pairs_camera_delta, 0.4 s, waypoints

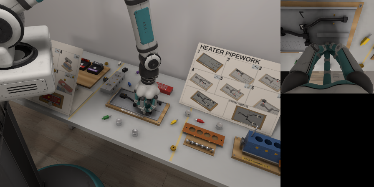R 25 62 1006, -4 76 65, 21 64 -74, 5, tips 0 -10 146, 10 -2 146, 7 11 147, -6 8 145, -12 -4 148. Base. Camera 733, 6 -77 -64

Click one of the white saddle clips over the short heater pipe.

position x=+3 y=+1 z=+2 rotation rx=-0.1 ry=+0.0 rz=+0.0 grip=-5 thumb thumb_x=+0 thumb_y=+12 thumb_z=-7 index index_x=-17 index_y=+4 index_z=-11 middle middle_x=-12 middle_y=-18 middle_z=-13 ring ring_x=+10 ring_y=-13 ring_z=-10 little little_x=+21 little_y=+7 little_z=-13 | base forward=+0 left=+0 turn_left=+0.0
